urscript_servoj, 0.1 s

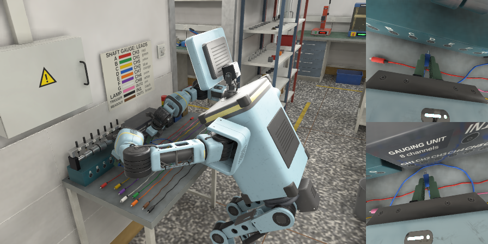R joints 129 1 -103 84 -113 76 -91, 587 63 49, 49 0 -87, -1 -100 0, 13. L joints 133 60 -108 109 -113 61 -123, 594 315 49, 50 -1 -87, -1 -100 0, 13. Torso joints 327. Base. Camera -297 1140 829, 47 -77 -44, -86 -51 -3
servoj([2.2457, 0.0231, -1.7916, 1.4691, -1.9650, 1.3226, -1.5867]) # right
rq_move(226) # right
servoj([2.3140, 1.0401, -1.8850, 1.9102, -1.9755, 1.0688, -2.1514]) # left
rq_move(226) # left
set_torso([0.327])
set_base([0.000, 0.000, 0.0000])

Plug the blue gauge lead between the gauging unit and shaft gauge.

servoj([2.2443, 0.0209, -1.7918, 1.4570, -1.9643, 1.3189, -1.5938]) # right
rq_move(241) # right
servoj([2.3121, 1.0328, -1.8838, 1.8987, -1.9742, 1.0679, -2.1527]) # left
rq_move(255) # left
